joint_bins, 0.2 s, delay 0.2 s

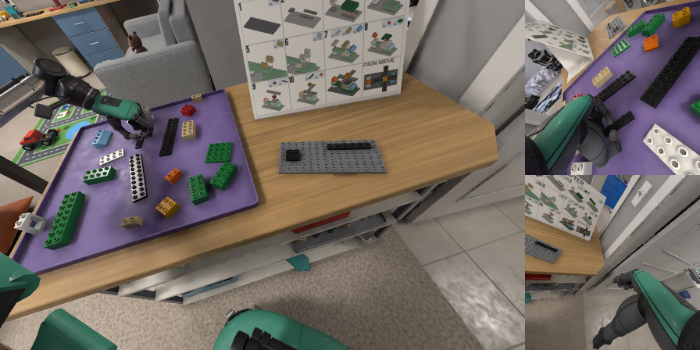R joints 92 86 -16 131 -80 106 -136, 390 -303 278, 0 0 -100, 100 -1 0, 96, tips 15 -12 123, 21 106 124, 4 106 125, -13 107 122, -28 104 102. L joints 89 81 -69 57 124 -86 -89, 504 568 1, -1 1 -100, -46 89 1, 4, tips 18 -33 106, 18 -59 108, 7 -44 66, -9 -40 59, -21 -40 53. Torso joints 88. Base. Camera 233 32 348, 53 30 -79, 34 -93 -13

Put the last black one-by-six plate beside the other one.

128 127 128 128 128 129 128 255 128 128 128 128 128 128 128 128 128 128 128 128 128 128 128 133 138 135 153 125 131 156 0 128 128 128 128 129 128 128 128 128 128 128 128 128 127 127 128 128 128 128
